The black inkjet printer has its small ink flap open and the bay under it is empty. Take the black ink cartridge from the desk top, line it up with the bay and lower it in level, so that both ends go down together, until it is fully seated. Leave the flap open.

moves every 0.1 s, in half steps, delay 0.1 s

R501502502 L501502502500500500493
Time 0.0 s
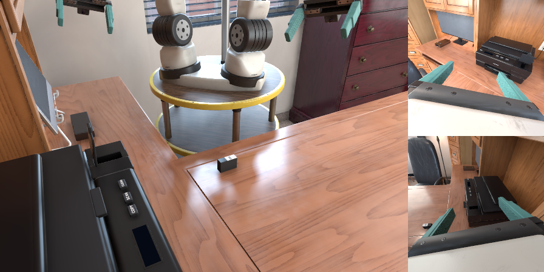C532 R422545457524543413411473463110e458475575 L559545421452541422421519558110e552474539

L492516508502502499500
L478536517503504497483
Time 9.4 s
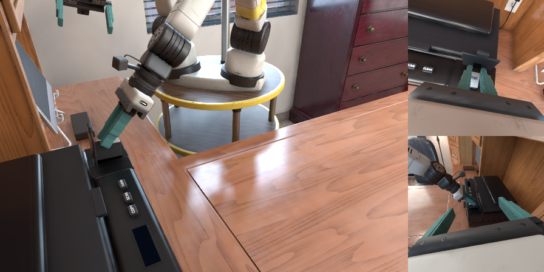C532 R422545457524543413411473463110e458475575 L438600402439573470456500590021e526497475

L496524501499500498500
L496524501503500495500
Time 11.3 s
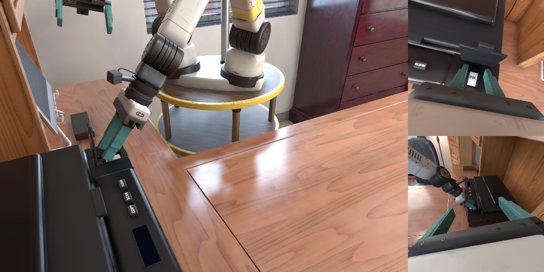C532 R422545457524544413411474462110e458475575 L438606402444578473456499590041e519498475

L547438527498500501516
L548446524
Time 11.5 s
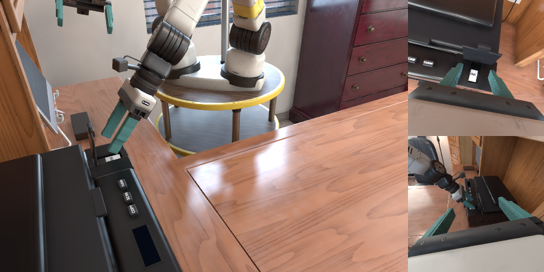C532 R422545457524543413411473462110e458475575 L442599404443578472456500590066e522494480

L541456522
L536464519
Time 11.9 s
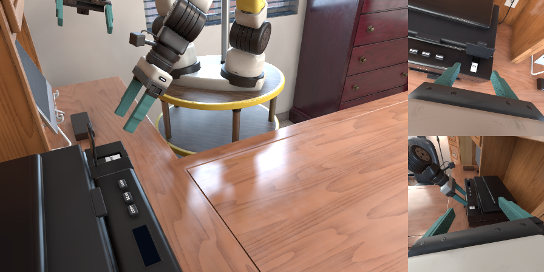C532 R422545457524543413411474462110e458475575 L451589409443577472455500589077e529487489

hold
hold
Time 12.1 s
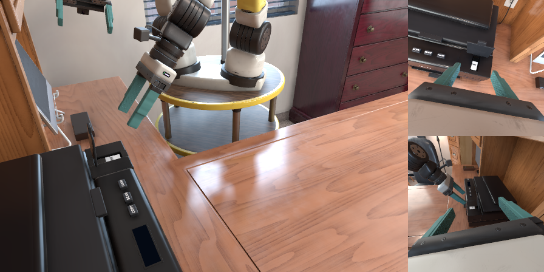C532 R422545457524543413411473462110e458475575 L452587409444578472455500589077e530486490

hold
hold
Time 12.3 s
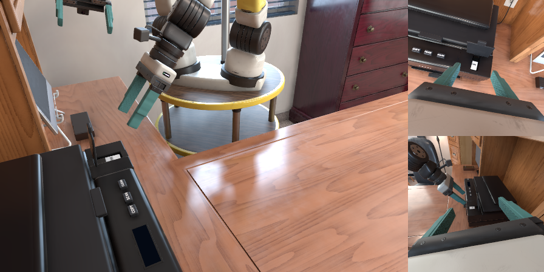C532 R422545457524543413411473462110e458475575 L452587409444578472455500589077e530486490

hold
hold
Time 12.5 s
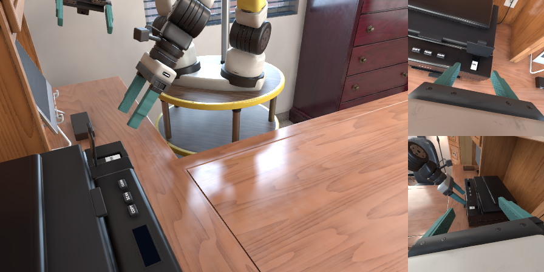C532 R422545457524543413411473462110e458475575 L452587409444578472455500589077e530486490

hold
hold
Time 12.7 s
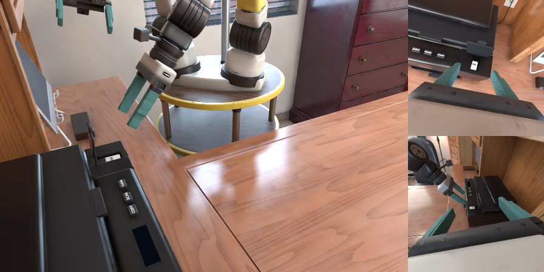C532 R422545457524543413411473462110e458475575 L452587409444578472455500589077e530486490

hold
hold
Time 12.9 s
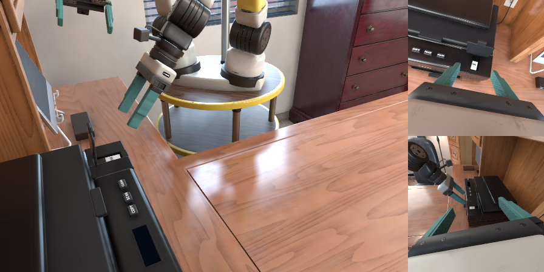C532 R422545457524543413411473462110e458475575 L452587409444578472455500589077e530486490

done
